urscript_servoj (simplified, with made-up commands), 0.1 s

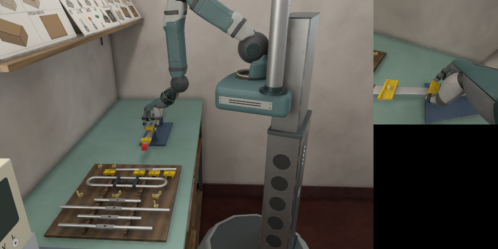R joints -12 46 137 -43 25, 465 118 94, 4 27 -96, 99 -13 1, 22, tips 15 22 124, 15 73 125, 6 45 64. Torso joints 692. Base. Camera -258 1147 623, 43 -82 -39, -89 -46 -3
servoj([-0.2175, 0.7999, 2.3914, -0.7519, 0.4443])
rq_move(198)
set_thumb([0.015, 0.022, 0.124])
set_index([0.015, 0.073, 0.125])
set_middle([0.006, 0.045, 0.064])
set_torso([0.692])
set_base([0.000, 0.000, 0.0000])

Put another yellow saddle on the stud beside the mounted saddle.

servoj([-0.2355, 0.7697, 2.3710, -0.6622, 0.1973])
rq_move(238)
set_thumb([0.016, 0.029, 0.123])
set_index([0.016, 0.065, 0.124])
set_middle([0.006, 0.045, 0.063])
set_base([0.000, 0.000, 0.0006])
